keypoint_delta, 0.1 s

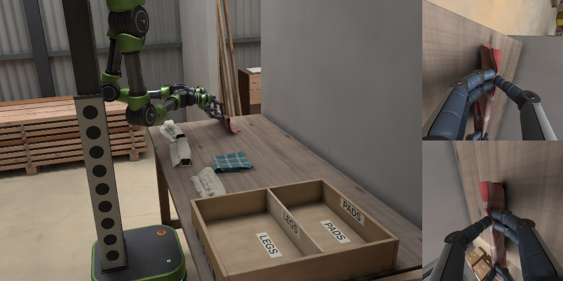R 26 585 1944, 68 71 18, -68 70 -19, 0, tips 0 -9 144, 12 6 147, -12 8 146. L -11 585 2094, 66 71 25, 66 -71 25, 0, tips 0 10 145, 12 -5 146, -12 -5 146. Base. Camera 685, -2 35 94, 100 4 0

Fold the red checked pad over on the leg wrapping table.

R499502499499500499499500499t500510496i500490496m500493497 L498502500499500501499500501t500487494i500508496m500510496 B500500500
